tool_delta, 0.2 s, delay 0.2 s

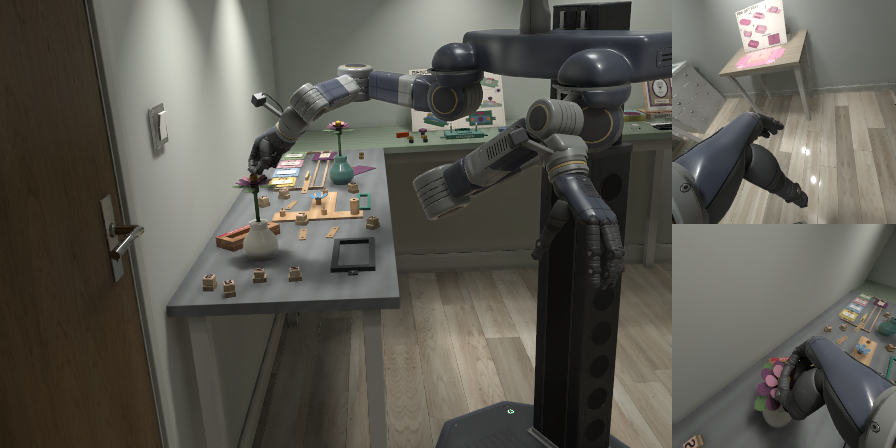R -225 380 1540, -47 86 -19, -38 0 92, 0, tips 18 40 106, 20 50 107, 6 44 67, -10 40 59, -21 40 53. L 324 401 936, -27 96 -11, -49 -5 87, 96, tips 15 12 123, 21 -106 124, 4 -106 125, -13 -107 122, -28 -104 102. Base. Camera 589, -2 32 95, 100 6 0

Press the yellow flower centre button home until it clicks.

R503501495t499497501i499506501m500499508r500499504l500499506 L500501499500500500500 B500500500
